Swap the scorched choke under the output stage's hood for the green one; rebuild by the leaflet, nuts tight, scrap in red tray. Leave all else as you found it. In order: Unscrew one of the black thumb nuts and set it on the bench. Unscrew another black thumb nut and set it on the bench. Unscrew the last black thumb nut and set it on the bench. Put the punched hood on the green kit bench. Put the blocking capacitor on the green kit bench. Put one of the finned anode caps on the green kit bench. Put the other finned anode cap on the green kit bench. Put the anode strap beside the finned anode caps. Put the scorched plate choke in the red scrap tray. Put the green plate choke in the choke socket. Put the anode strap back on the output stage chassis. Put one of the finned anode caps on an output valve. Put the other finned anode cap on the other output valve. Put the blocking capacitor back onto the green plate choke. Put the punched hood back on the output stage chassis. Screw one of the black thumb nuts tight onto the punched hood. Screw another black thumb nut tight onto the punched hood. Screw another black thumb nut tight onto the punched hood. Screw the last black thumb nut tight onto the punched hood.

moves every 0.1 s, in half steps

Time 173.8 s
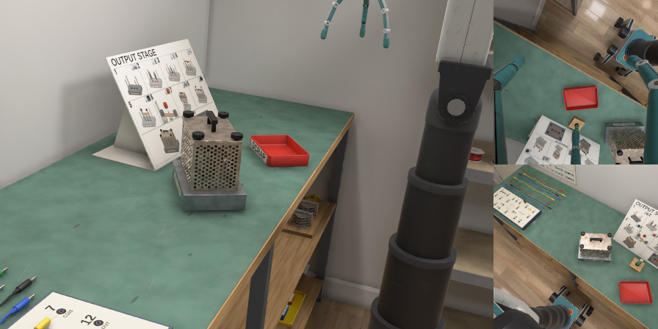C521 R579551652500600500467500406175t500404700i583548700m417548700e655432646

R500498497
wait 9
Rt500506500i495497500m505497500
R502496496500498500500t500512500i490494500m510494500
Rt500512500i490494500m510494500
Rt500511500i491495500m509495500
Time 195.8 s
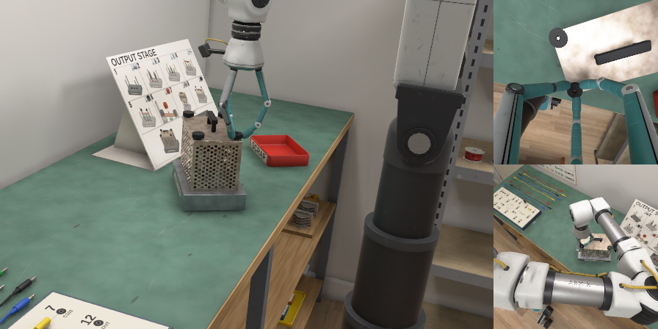C521 R501593547499600500546500589019t500484697i513506697m486510698e564501606

R509496492500360500500i478492492
R509498492502360499500
R509498495502362499500
R509498495500362497500i476492491m520486491
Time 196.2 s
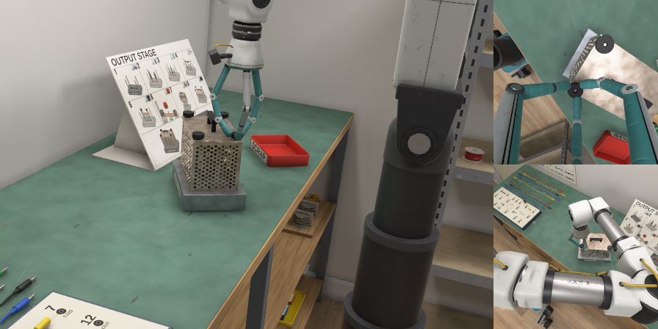C521 R501593547499600500468499595019t500485697i514506698m487511698e564500606

R509498498500362497500e507486505
R509498498500360497500e503486503
R509496498499360498500e501482502
R509498498500360500500
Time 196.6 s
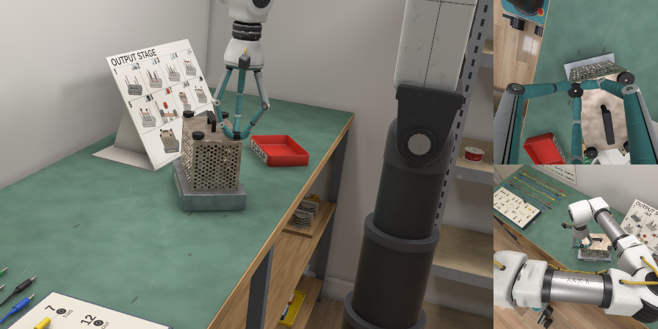C521 R501593546500600500409500542019t500485697i513507698m486511698e563498606

R507498499500368500500t500509497i482494493m516488493
R506498501502406499500t500503499i494497498m506496498
R506498501502448499500t500499500i501499500m501500500
Rt500498500i502500500m500501500
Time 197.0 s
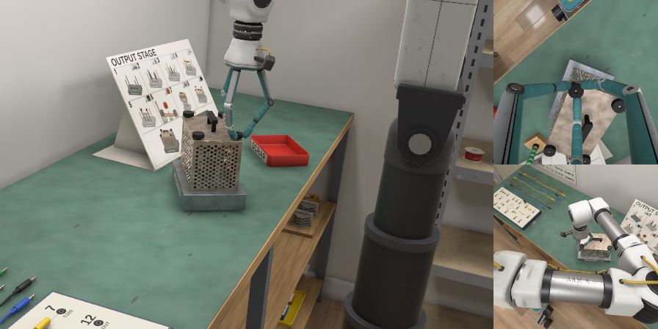C521 R501593547500600500400500491022t500484697i514509698m485512699e563497606

Rt500497500i502500500m499500500
R503498497t500497500i501500500m498500500
Rt500496500i502501499m496501499
Rt500498500i502500499
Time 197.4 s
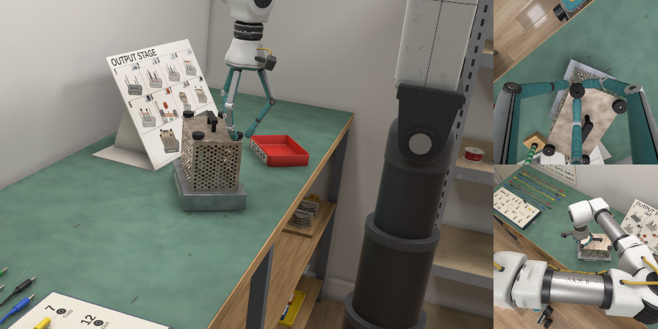C521 R502593547500600500400500490028t500480697i517510698m482513698e563497606

Ri502500500m498501500
Rt500498501i503502501m498500501
Rt500496501i503503501m498500501
R499498496t500496502i503503501m498500501
Rt500497502
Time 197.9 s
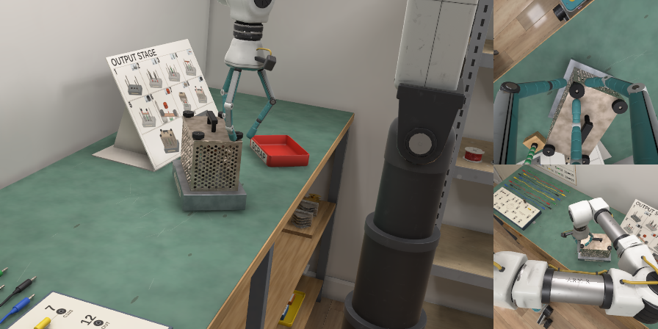C521 R502593547500600500400500490036t500476699i521512699m479513699e563497606

Rt500498501i502501501m498500500
hold
hold
R500498497500544500500
R500498497500588500500
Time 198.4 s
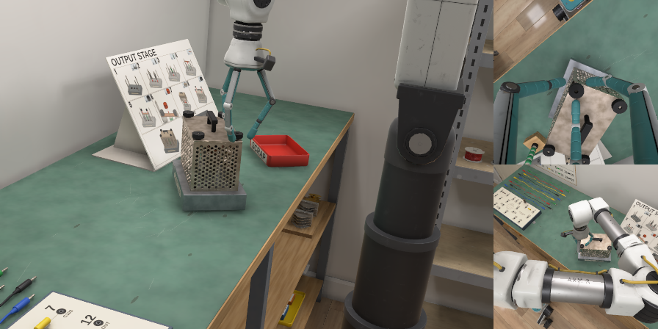C521 R501593547500600500400500495039t500475699i522513700m478513699e563497606

R502498499500624500500
R502498499500636500500
R503498497500638500500e511506501
R502498496500638500500
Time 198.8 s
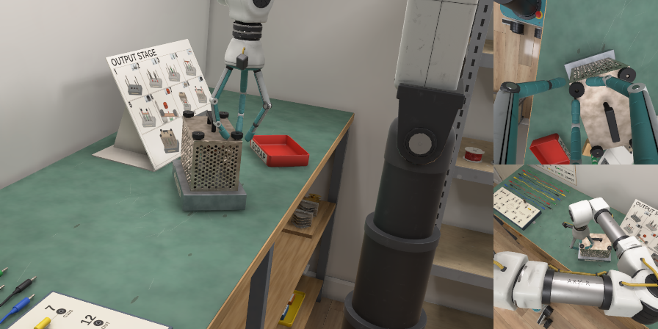C521 R501593547500600500423500564039t500475699i522513700m477513699e564499606

R502498496500638500500
R500496497500640500500
R500496497500640500500e513504503
R503498497500640500500
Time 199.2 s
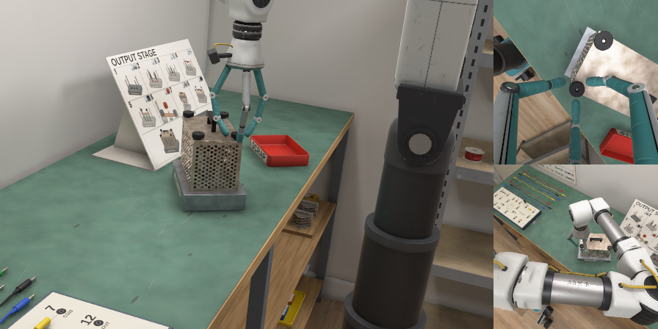C521 R501593547500600499494501600039t500475699i522513700m477513699e564501606

R502498499501638502500
R502498499502638499500
R502498496502638499500
R502498496500640500500e507506499
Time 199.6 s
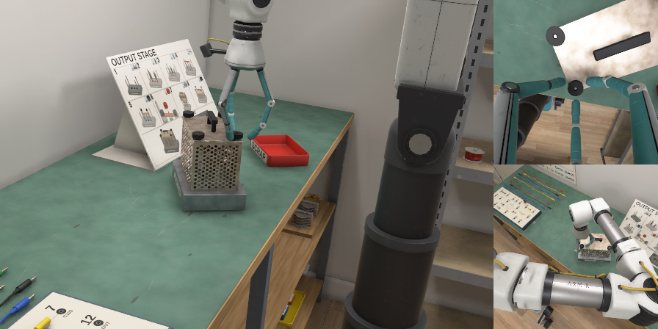C521 R502593547500600500568500573039t500475699i522513700m477513699e565502605

R502498496501638502500
R500498497501638502500
R500498497500638500500
R500498497500640500500
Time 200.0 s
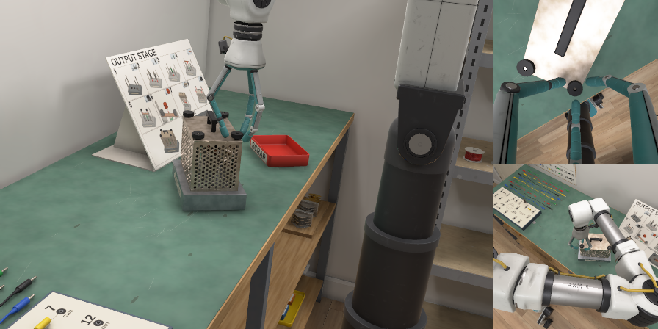C521 R501593547500600500600500502039t500475699i522513700m477513699e566504605

R500498497500640500500e511506501
R503498497500640500500
R502496496500638500500
R502498496500638500500t500502500i498499500m502499500
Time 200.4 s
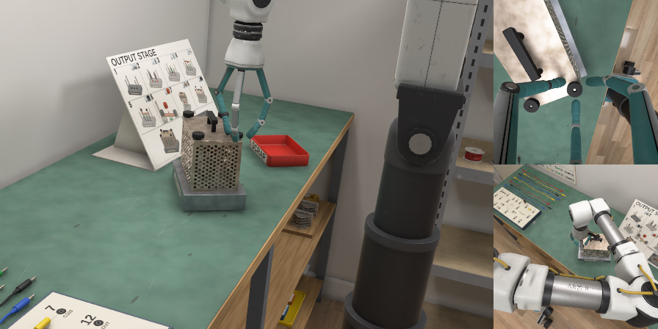C521 R502593547500600500570500428039t500475699i522513700m477513699e567505605

R500498497500638500500i497498500
R503498497500638500500t500508498i489493497m510494497e510506500
R502498499500640500500t500502500i498499500m502498500
R502498496500632500500t500505499i494497498m505497499
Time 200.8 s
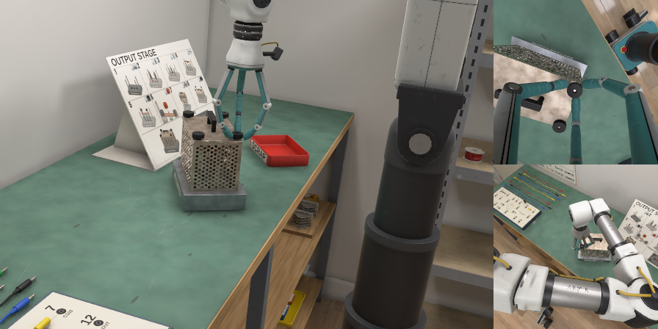C521 R502593547500600500497500400024t500480698i515508698m484510698e567507605

R500498497500596500500t500509498i489494497m511493497
R500498497500552500500t500517495i479488492m521487492
Ri484491494m518488493
Rt500510497i488494496m513489495
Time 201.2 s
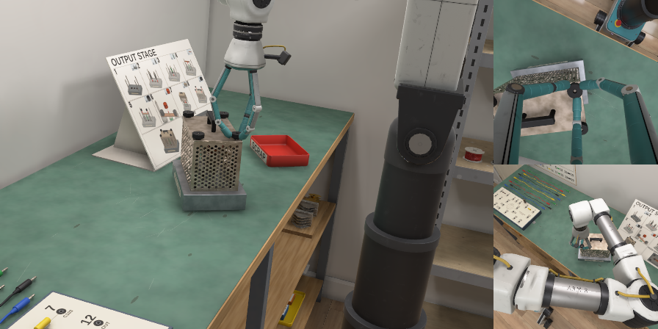C521 R501593547500600500456500410019t500484698i512506697m485511698e568509605

R502496499500502500500t500509497i488495496
hold
hold
hold
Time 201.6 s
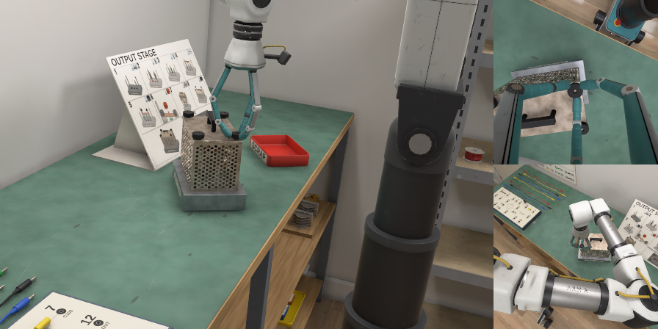C521 R501593547500600500455499411020t500484698i513507698m485511698e568509605

R500498497502454499500
R500498497502410499500i487495495m513488494e498486504
R500498497500374500500
R500496497500364500500
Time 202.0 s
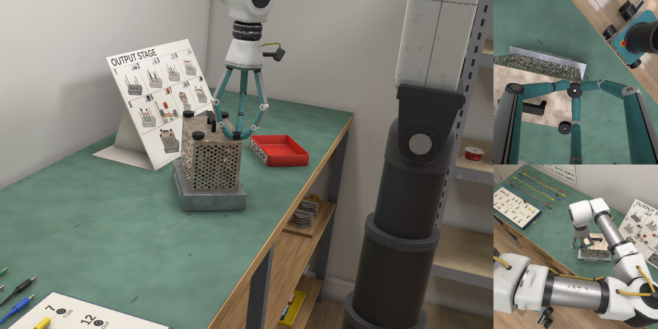C521 R502593547500600500503500400020t500483698i511509697m484509698e567507605

R500496497500362500500
R500496497500362500500i491492496m514492495
R500496497500362500500t500511496i490491495m516491494
R502496496500362500500t500513496i487489494m518490493e504484505
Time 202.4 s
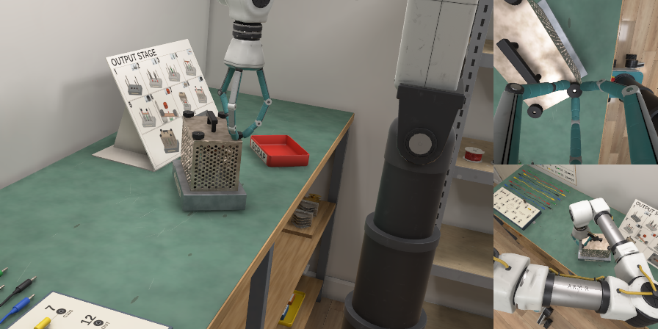C521 R502593547500600500574500433020t500483698i511508697m484509698e566506605

R501496494500360500500t500515495i484488493m521488492
R501496494500360500500t500513496i487490494m518490493
R502498493500360500500t500515495i485488493m520489492
R502496493498360501500t500517494i483487492m520488491
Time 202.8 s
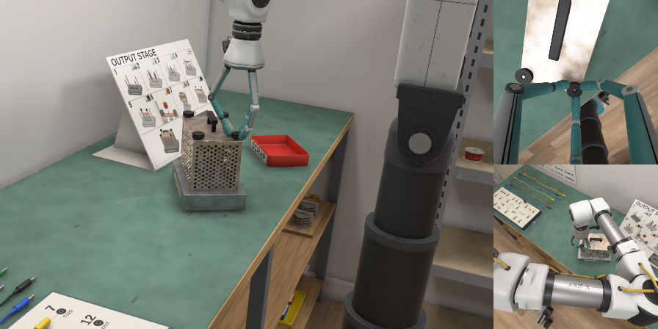C521 R501593547500600500600500508019t500483698i512507697m486509698e565504605

R502496493500360500500e504486505
R502496493500362500500
R504496492500362500500
R505496493500360500500
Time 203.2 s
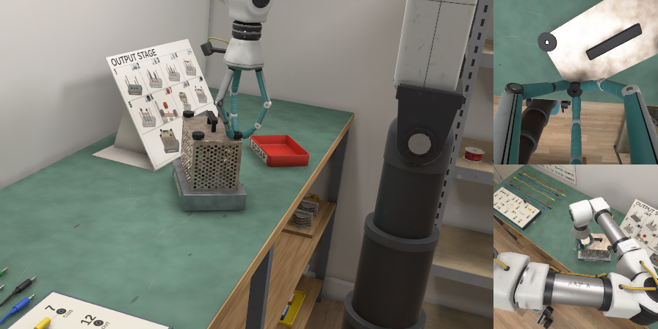C521 R501593547500600500563500577019t500483698i512507697m486509698e565502605

R505496493500360500500e505486503
R505496493500360500500e501484502
R505496493499362498500
R506496495500360497500
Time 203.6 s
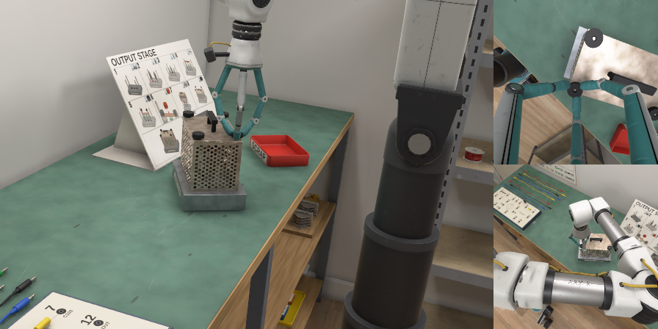C521 R501593547499600500487500599019t500483698i512508697m486510698e564500606

R508498494500360497500t500516495i482486492
R508496494500360500500
R507496497500362500500
R507496497500362500500e504484502
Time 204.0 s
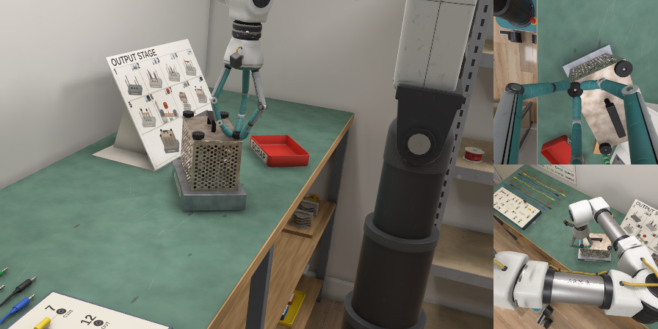C521 R501593547499600500419499559019t500483698i512508698m487510698e564499606

R507498497502362499500t500515495i481485491m518486492
R506498498502368499500t500511496i486489493m514489494
R506498498500404497500t500504499i495496498m505496498
R506496498500446497500t500499500i501500500m500501500
